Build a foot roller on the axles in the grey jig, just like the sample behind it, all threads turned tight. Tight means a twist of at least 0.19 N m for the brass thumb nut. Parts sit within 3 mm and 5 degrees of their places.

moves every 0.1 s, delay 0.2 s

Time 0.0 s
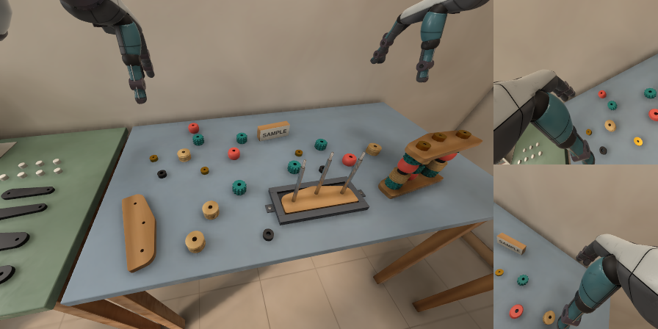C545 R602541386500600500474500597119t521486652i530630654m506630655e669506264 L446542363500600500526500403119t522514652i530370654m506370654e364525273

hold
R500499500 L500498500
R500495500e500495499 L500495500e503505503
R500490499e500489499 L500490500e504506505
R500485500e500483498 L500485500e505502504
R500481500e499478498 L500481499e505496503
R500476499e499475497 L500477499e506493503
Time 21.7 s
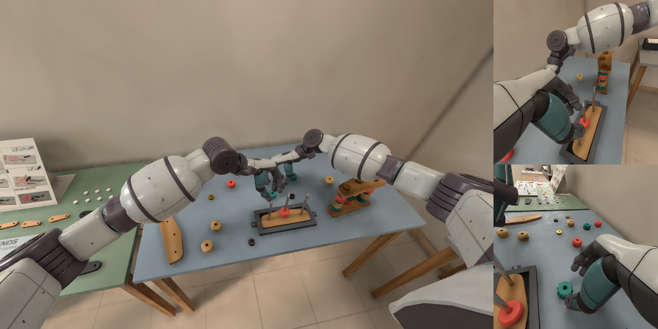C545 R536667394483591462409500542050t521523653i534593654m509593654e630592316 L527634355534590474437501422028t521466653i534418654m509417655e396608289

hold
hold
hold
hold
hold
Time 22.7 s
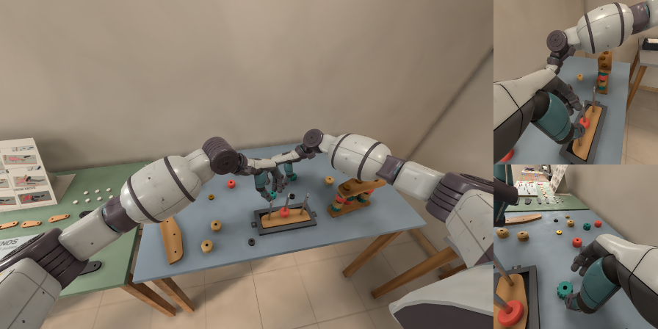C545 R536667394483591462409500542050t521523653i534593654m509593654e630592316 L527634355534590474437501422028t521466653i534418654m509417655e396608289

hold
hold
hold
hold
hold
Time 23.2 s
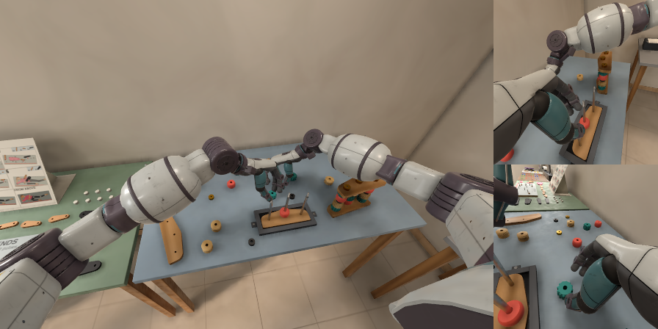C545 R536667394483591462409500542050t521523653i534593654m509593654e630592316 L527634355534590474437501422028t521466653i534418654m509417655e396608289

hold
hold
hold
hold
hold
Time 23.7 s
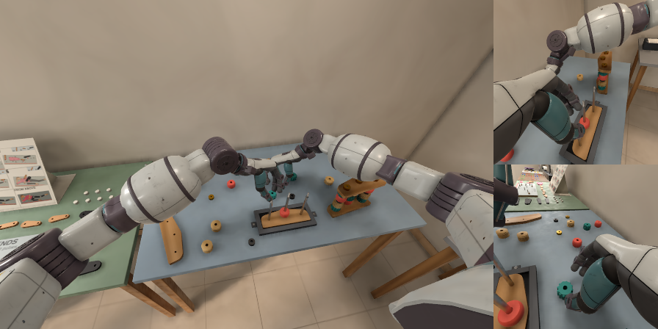C545 R536667394483591462409500542050t521523653i534593654m509593654e630592316 L527634355534590474437501422028t521466653i534418654m509417655e396608289

R500486500t500499500i500501500 L489488497t500501500i500499500
R500470500 L476476493t500504500i500496500m500496500
R500452500 L460468489502500502500t500508500i500492500m500493500
R501445498 L448469486503499504500t500510500i500490500m500490500
R504439498502498499500e514472501 L440475485504499506500
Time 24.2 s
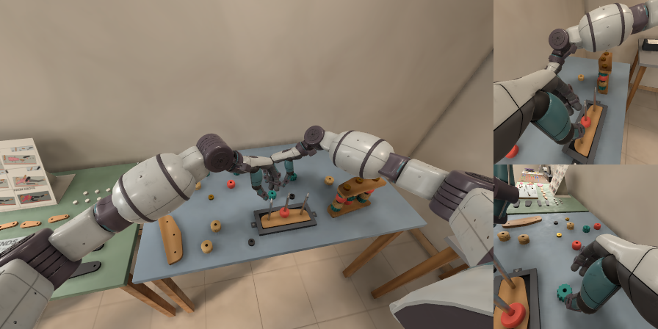C545 R536661394482591462409500542051t521522653i534593654m509593654e632590315 L522629354534590474437501422030t521467653i534417654m509417655e392606288

R509438497505495498500e516469500 L436482486505498508500
R516439494509492497500 L435488486506498510500
R523444489511487496500t500498500i500502500m500503500 L435490486507498511500e457474465
R532449482514479496500t500496500i500505500m500505500 L435488485507498511500e459471462
R538460474516471497500t500496500 L435488485506498511500e462471459
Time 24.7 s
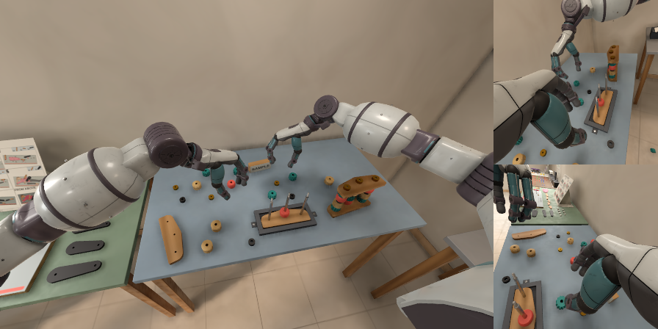C545 R541630392488594468407500536051t521522653i534593654m509593654e641576314 L490618348524596484439501421049t521477653i534407654m509407655e369595274

R542475468515465499500 L436490486506498511500
R542488467513464500500 L441491487505498510500
R535496473509470501500 L454493490504498508500
R524498482505479501500 L469495494503499506500
R512500492502489501500 L484498498
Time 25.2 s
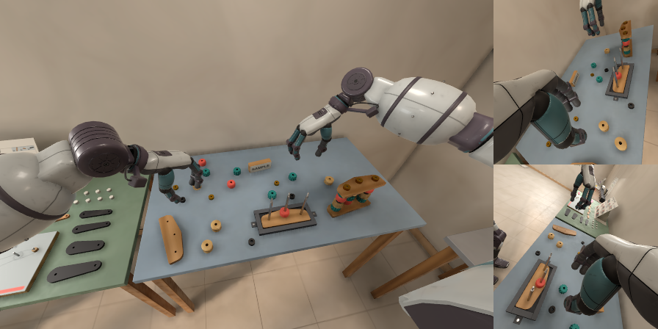C545 R560612380501600494401500485060t521518653i534598654m509598654e653564304 L456613341506600497442501418050t521477653i534407654m509407655e349581252

R504501499500496500500
hold
hold
R504509488498501496500
R509518474497502492500
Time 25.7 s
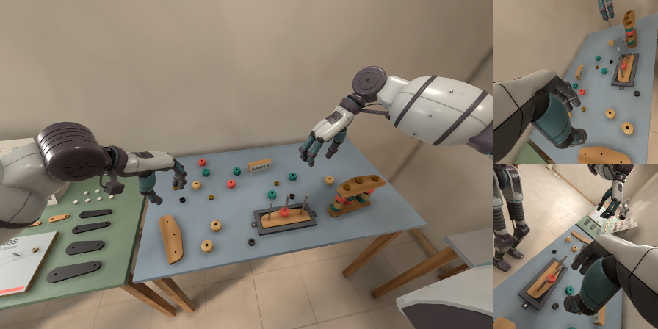C545 R567611375500600500406500466060t521518653i534598654m509598654e656561300 L447611340501600500443500418050t521477653i534407654m509407655e346577245

R513527461496503488500
R516531454496504485500
R517536450495503484500
R517537450495503484500
R517538450495503484500
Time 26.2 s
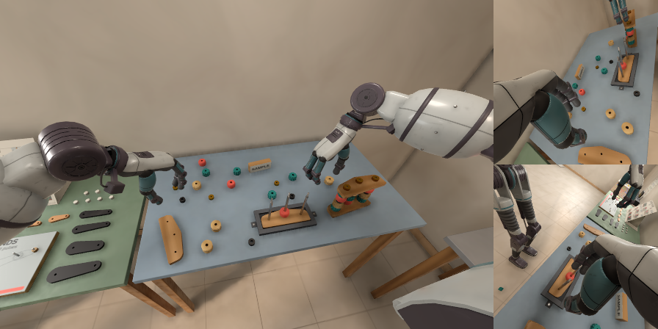C545 R572622360517598494406514469060t521518653i534598654m509598654e660558293 L447611340501600500443500418050t521477653i534407654m509407655e346577246

R518538450496503485500
R518540451496503486500
R518540451497504487500
R516542452498504487500
R516543453499504488500
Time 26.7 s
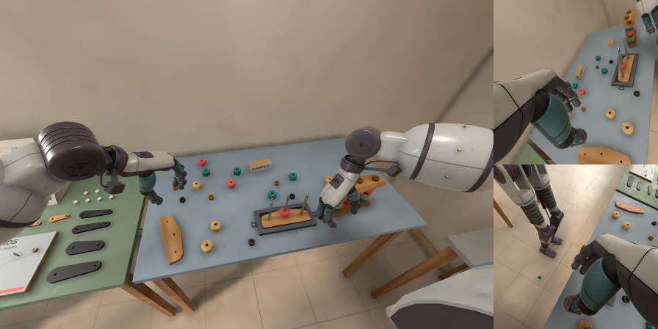C545 R583642333543589485412538472060t521518653i534598654m509598654e665555284 L447611340501600500443500418050t521477653i534407654m509407655e346577245

R516545454501505489500
R516546455503507490500
R515548457505509491500
R515551460508510492500
R513554464512512494500
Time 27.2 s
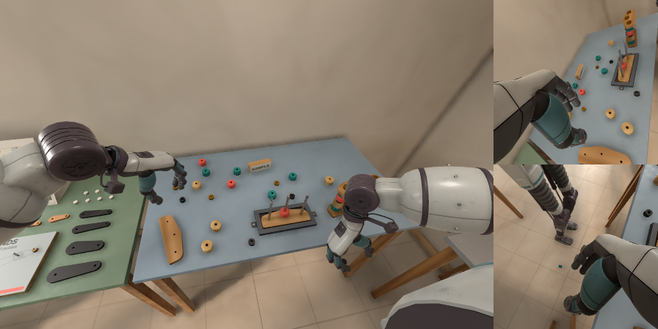C545 R593665307560577480420557481060t521518653i534598654m509598654e667556280 L447611340501600500443500418050t521477653i534407654m509407655e346577245

R512556467515514496500e500509495
R510557471518516497500
R509557476521517498500
R507557479522517499500
R506556482523516499500
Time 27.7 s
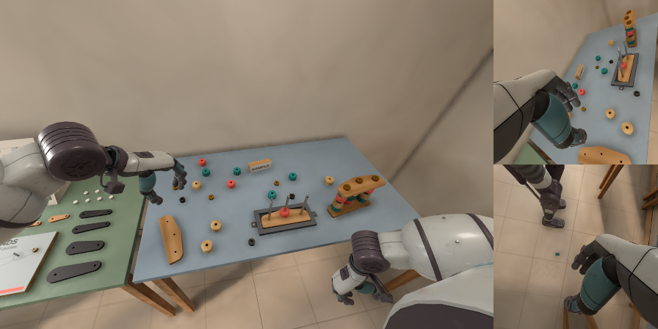C545 R600694288565574481428568514060t521518653i534598654m509598654e667562277 L447611340501600500443500418050t521477653i534407654m509407655e346577245

R505557484525515499500
R504558486526515498500
R503550488522512498500e484551483
R502537492517508497500e485541487
R501521497510504498500
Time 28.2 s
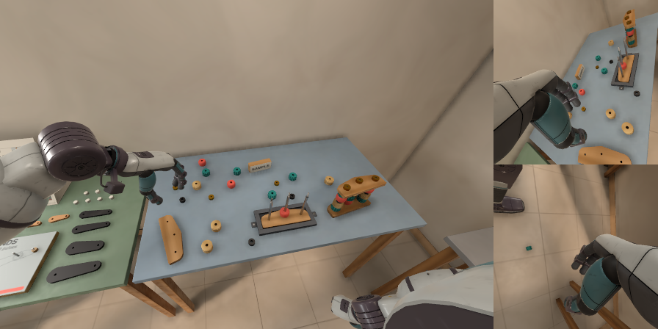C545 R603725279564577493442554561060t521518653i534598654m509598654e663584270 L447611340501600500443500418050t521477653i534407654m509407655e346577245

R500509499504502499500
hold
hold
hold
hold
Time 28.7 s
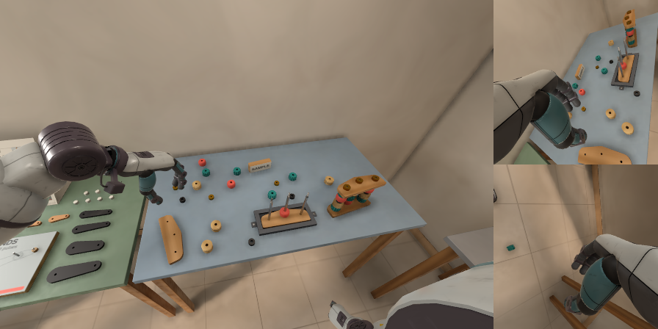C545 R603735277565576499449545573060t521518653i534598654m509598654e659596266 L447611340501600500443500418050t521477653i534407654m509407655e346577245

hold
R501500501
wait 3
L500499500
R500501499
R500503499 L500499500
R500505498e501505495 Le498502503
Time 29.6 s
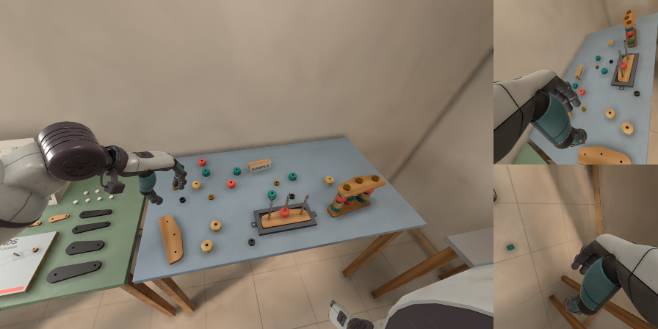C545 R603735277565576499449545573060t521518653i534598654m509598654e659596266 L447611340501600500443500418050t521477653i534407654m509407655e346577246

R500505499e502507495
R501507497e502508496 L500500500
R500506502e501507498
R500508499e500509498 Le498506505
R500510499e500510498 Le498508506
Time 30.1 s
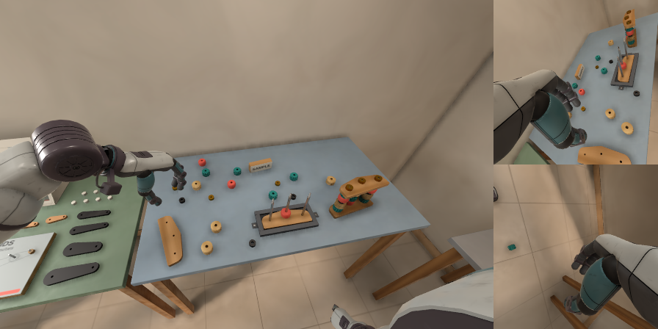C545 R604735273565576499449545573060t521518653i534598654m509598654e660595262 L448608337501600500443500418050t521477653i534407654m509407655e346576244

R500511499e500512498 Le498510507
R500512500e501513499 Le498511508
R500513500e501514499 Le498512509
R500514500e501515499 Le498513510
R500515501500499500500e501515499 Le498513510
